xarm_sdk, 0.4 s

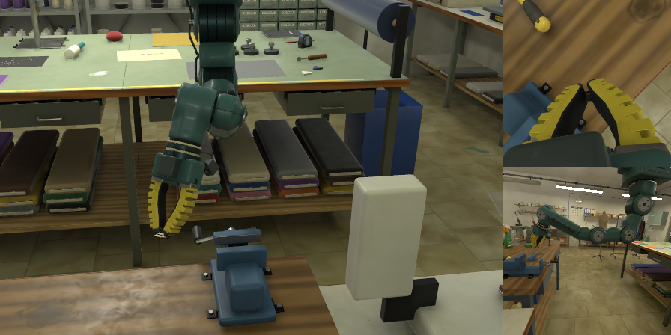R 566 -155 130, 41 -28 -87, -56 -83 1, 3. Base. Camera 1467 -145 656, -90 15 -41, 16 99 1
arm.set_servo_cartesian([566.3, -154.6, 129.8, 179.7, -30.0, -33.7])
arm.set_gripper_position(29)
base.move(0.0, 0.0, 0.0)

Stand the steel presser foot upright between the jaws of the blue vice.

arm.set_servo_cartesian([571.6, -87.7, 140.0, 180.1, -30.2, -16.7])
arm.set_gripper_position(2)
